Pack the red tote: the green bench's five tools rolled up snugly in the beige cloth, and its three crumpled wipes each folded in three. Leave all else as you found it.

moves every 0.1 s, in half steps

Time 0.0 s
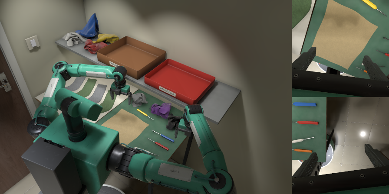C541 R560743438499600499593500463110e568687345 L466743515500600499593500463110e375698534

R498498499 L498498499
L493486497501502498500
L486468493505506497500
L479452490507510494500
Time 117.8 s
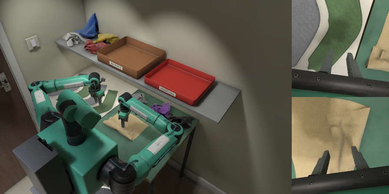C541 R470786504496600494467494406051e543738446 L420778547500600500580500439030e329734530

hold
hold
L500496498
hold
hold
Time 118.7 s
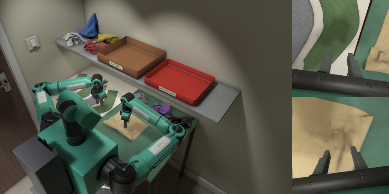C541 R474786503494600493479492403048e545738444 L423781546498600497580500439033e333739532

R526500496499476504500 L524520490495500505500
R526500496499474504497 L528520489495500505503
R528500497499472504500 L530518487493500506500
R531502499499470506500 L532516488493500504500
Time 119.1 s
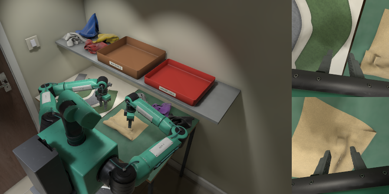C541 R480786503492599491500491400045e548739441 L430786544494599492580500439036e341742535

R529502499497468507500 L537512489493500504500
R529502501497468507497 L538510489493500506500
R531502503499468506500 L539510491495500505500
R531504503499468506500 L542510494495500505500e551506515
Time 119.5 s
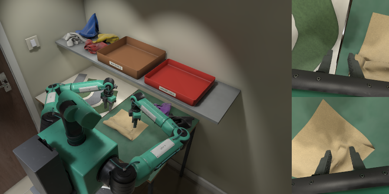C541 R486787504490599487525490404042e551739439 L438789542490599487580500439036e351746538

R528504506500468508500 L542508496493500506500e551490517
R529504508498468511497 L542506496493500506500e553486516
R529504510498468511500 L545506498493500504500e552494512
R527506512498470511500 L545506500493500504500e556494511
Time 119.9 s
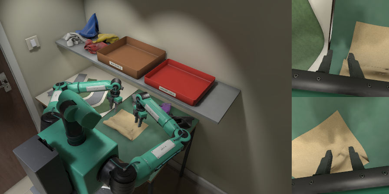C541 R493789506485597483548492413039e551740437 L448791542486597481580500439036e362744541

R526506514498470511500 L543504500495500505500e556496510
R526508514498472511500 L544502502495500505500e558492509
R526506514498474511500 L542502503495500503500e555490508
R524506515498474511497 L542500503495500503500e553486506
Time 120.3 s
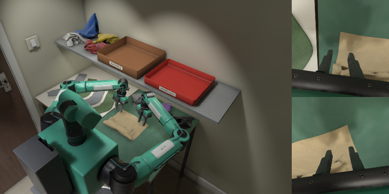C541 R498791510481596477566495425038e550741438 L457792543482596477580500439036e373742543

R520506516500476508500 L537500501495500503500e548492503
R518506516500478508500 L536500504497500503500e548486503
R518506514500480508500 L533498502497500503500e542480503
R517506512499482506500 L530496503497500503500e539484501
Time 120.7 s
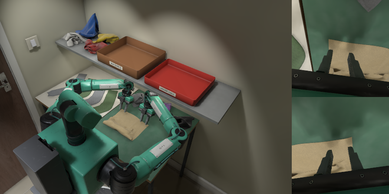C541 R503792514479594474578500437036e548742441 L465793544480594473580500440036e383738544

R510502506 L516498500
hold
hold
L500496498
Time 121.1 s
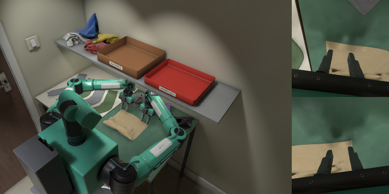C541 R503793515479594473579500439036e547741442 L466793545479594473580500439036e386737544

hold
hold
R500504498 L500504500
R500508498 L499508502
R500512498 L499512502
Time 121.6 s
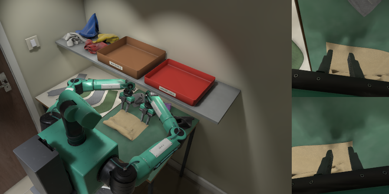C541 R503794515479594473579500439036e547742442 L466794545479594473580500439036e386738544

R500514498 L499514502
R500514498 L500512502
R501510498 L500510502
hold
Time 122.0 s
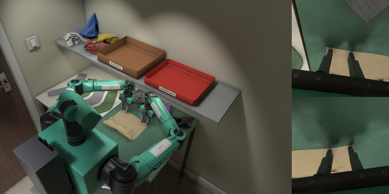C541 R503797515479594473579500439036e546743442 L466797546479594473580500439036e386739544

hold
R500502498
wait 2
R500502498500498500495 L501502498500500500494
R498502499500498500490 L501502498500500500490
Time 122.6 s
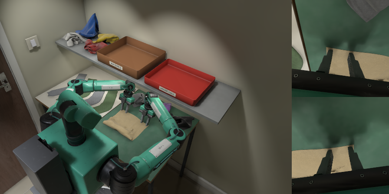C541 R503797515480594473579500439031e546743442 L466797546479594473580500439033e386739544

L503502495
R496502501500500502493 L503502495500500500493
L503502495
R496502501500500500495 L503502495502500500495
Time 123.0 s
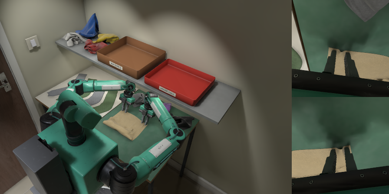C541 R503797515479594473580500439020e546743442 L467797546479594472580500439020e386739544

R494502501
R494502501500500500495 L503502495500500500495
L505502495
R496502499502500500497 L503502495500500500497
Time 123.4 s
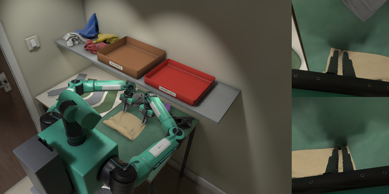C541 R502797516480594472580499439010e545743443 L467797545479594473580500439010e387739544

R494502499 L505502495
R494502501500500502500 L503502495500500500495
R494502501 L505502495
hold
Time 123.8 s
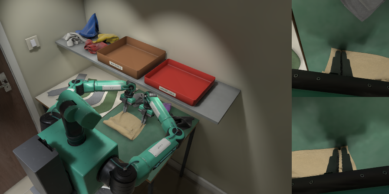C541 R501797516479594473579500439008e544743443 L468797545479594473580500439002e388739544

R496502499 L503502495
hold
hold
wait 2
R494490493502500500500 L498492490
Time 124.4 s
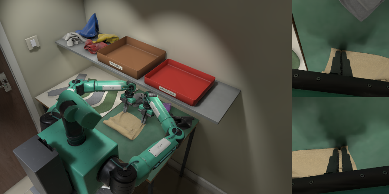C541 R501797517479594473579500439008e544743443 L468797545479594473580501439002e388739544

R491480488 L492482485501500498500
R490472484503500497500 L488472482503500497500
R487470480505500497500 L485470479503500497500
R486472477505500497500 L482472477505500497500
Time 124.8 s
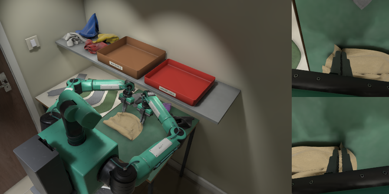C541 R499792514481595475579500439008e547741442 L466792542481595475580500439002e384737544

R484476475505500497500 L481476474505500497500
R479478472507500496500 L481478470507500494500
R478478468507500494500 L478478468507500494500
R475480465507500494500 L474478467507500494500
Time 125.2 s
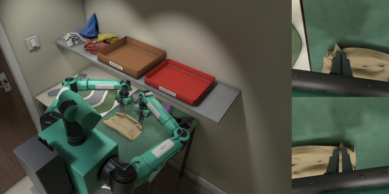C541 R495787508485597480579500439008e551740438 L461787536485597480580500439002e376736544

R473482463509500494500 L473480465509500494500
R475484463509500494500 L473484463509500494500
R475484463509500494500 L474486461509500494500
R473486463509500494500 L474486461509500494500
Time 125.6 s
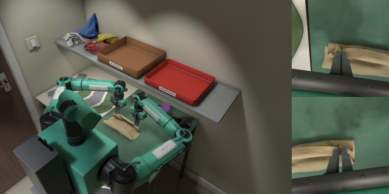C541 R489784500489599487579500439008e554738435 L455784528490599486579500439002e369734544

R473488463508500492500 L473488463509500494500
R473492463508500492500 L473492463509500494500
R473496465509500494500 L475494463509500494500
R476500467507500494500 L476498467509500494500
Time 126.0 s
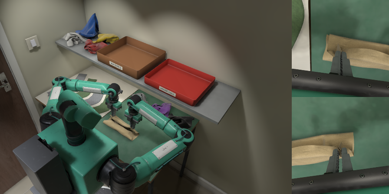C541 R483782493495600494579500439008e555737434 L449782520495600494580500439002e362734543

R478502468507500494500 L478502468507500494500
R479504470507500494500 L479504470507500494500
R481506472507500496500 L481506472507500494500
R484508475505500497500 L481508474505500497500e485496497
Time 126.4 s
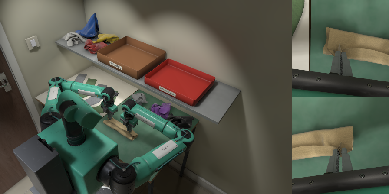C541 R478783487499600499579500439008e555737434 L445783514499600499579500439002e357734542

R487508478503500497500 L485508479505500497500e487498497
R491504488503500497500 L493504487
R497500495
hold
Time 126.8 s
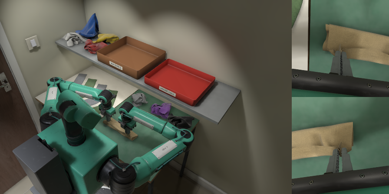C541 R476784484501600502579500439008e555737434 L443785512501600501579500439002e355734541

L500498498
R499498496 L499498496
R496500491 L494500491
R492502485502500500500 L490502486502500500500
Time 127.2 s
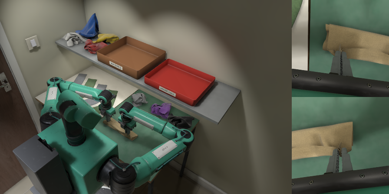C541 R476785483501600501579500439008e555737434 L442785511501600501579500439002e354734541

R490506482503500497500 L488504482503500497500
R488508482 L487506480
R487508480501500498500 L487508480501500498500
R487510480502500500500 L487510480
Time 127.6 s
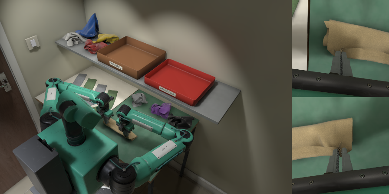C541 R473786480503600503579500439008e554738435 L439786508503600503579500439002e352735540

R490514482504500499500 L487512480502500500500
R490516484 L488514482504500499500
R490516484 L490516484
R491516488501500498500 L491516488
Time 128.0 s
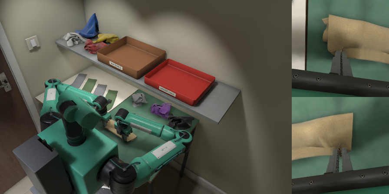C541 R471790476503600505579500439008e554741435 L437790504504600505579500439002e350737540

R493516489 L493516489502500500500
R496514491 L496514491
R499508494 L498508492
hold
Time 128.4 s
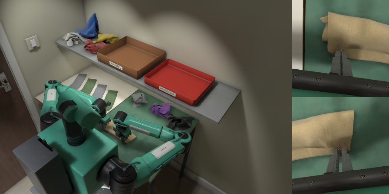C541 R470793475504600505579500439008e553742435 L435793503504600506579500439002e350738539

hold
L500498498
hold
hold
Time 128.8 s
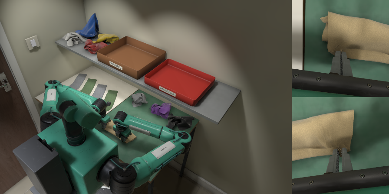C541 R470793475504600505579500439008e553742435 L435793503504600506579500439002e350738539

hold
hold
R499504496 L499504496
R499510494 L499510494498500500500
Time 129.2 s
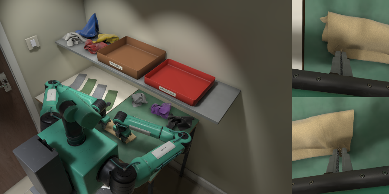C541 R470794475504600505579500439008e553742435 L435794502504600505579500439002e350738539

R499512494499500502500 L499512494
R499512494 L499512496
R499508496 L499506496
hold
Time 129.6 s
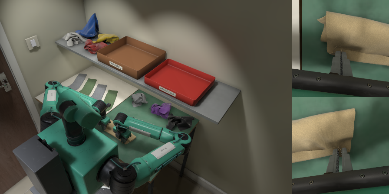C541 R469796474503600504579500439008e553744435 L435796502504600505579500439002e349740539

hold
hold
hold
hold
L502500500
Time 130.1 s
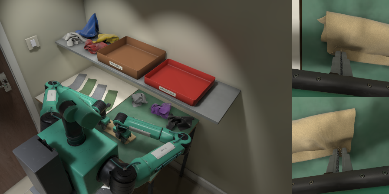C541 R469796474503600504579500439008e553744435 L435796502504600505579500439002e349740539

hold
hold
R500500498500500500504 L501498498500500500510
R500500498498500500512 L501500498499500502518
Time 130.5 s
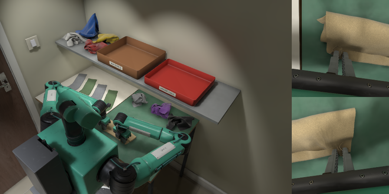C541 R469796474503600504579500439019e553744435 L435796502503600504579500439019e349740539

L500500498
R501500498500500500512 L500498498500500500512
L500498498500500500500
R500498498499500502508 L500498498498500500508
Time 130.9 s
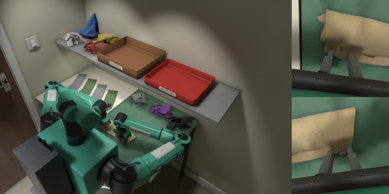C541 R469796474503600503579500439039e553744435 L435796502503600503579500439039e350740539

hold
R500500498 L499500496
R496502493497500503500 L496502493497500503500
R493504487495498503500 L493504489495500505500
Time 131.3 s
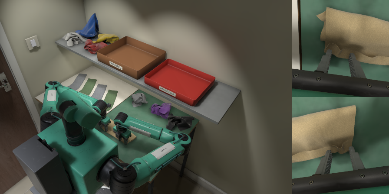C541 R469797474501600501579500439040e553745434 L434797501501600501579500439040e349740539

R493502487495500503500 L493502487495500505500
R490500486497500503500 L492500485495500503500
R490500484497500505500 L490498482495500503500
R487498480495500505500 L485498481495500505500
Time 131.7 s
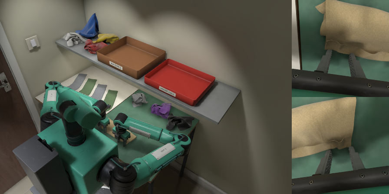C541 R467797471498600498579500439040e553746434 L432797498498600497579500439040e350740539

R487498480493500506500 L485500479495500505500
R485498479493500504500 L487498478495500505500
R485498479495500503500 L487498478493500504500
R487498480495500505500 L487498480493500504500
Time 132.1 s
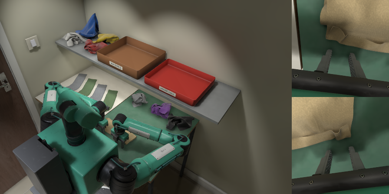C541 R463797467495600493579500439040e552748434 L429797494495600492579500439040e349741539

R490498482495500505500 L488498484495500503500
R492496485497500503500 L492496485497500503500
R494486491497500503500 L493486489497500503500e502490501
R497474495497500503500 L493474496497500505500e501482504
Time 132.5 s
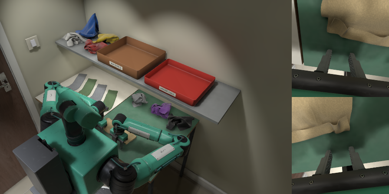C541 R462795464492599489579500439040e552749434 L427795492492599489579500439040e348740539

R499468494497500503500 L491468496
R497470495497500503500 L493470496497500503500
R497482497 L495480497
hold
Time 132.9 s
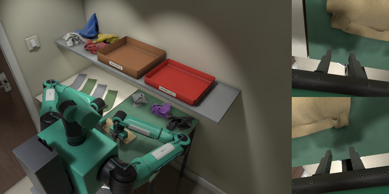C541 R461790464491599488579500439040e552746435 L426790492490599487579500439040e348737539

hold
R501498498
L500498498
R501494504500508498500 L495494505502500500500
R502490508501516498503 L490488511
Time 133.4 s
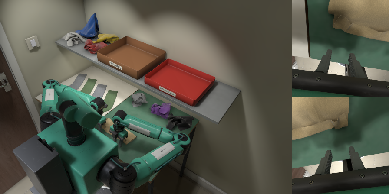C541 R462789465491599488577499436040e552746435 L425789493491599488579500439040e347737539

R502488510501520498500 L487484515502500500500
R503488512501524496504 L486484518501500498500
R503488514501526496500 L484484520501500498500
R501488514503526495500 L482484521504500499500
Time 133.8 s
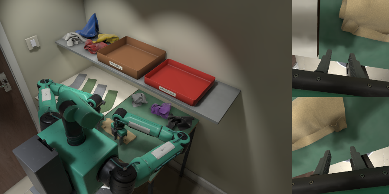C541 R462787468492599490564498423045e551744436 L422786498492599489579500439040e340734536

R501486514503528495500 L483482523504500499500
R502486516501532496504 L481484525
R502488518501532494500 L480486527503500497500
R501490520503532493500 L480488529
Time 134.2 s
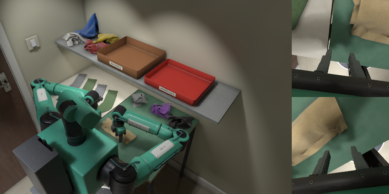C541 R462785472494600493544496410049e550742438 L417783504494599491579500439040e332731533

R498492519503534495500e488498511 L480490529504500499500
R500494518501534496504e490504509 L480492529504500499500
R501494520501534496500 L479492532503500497500
R499494521503534497500 L479492532503500497500
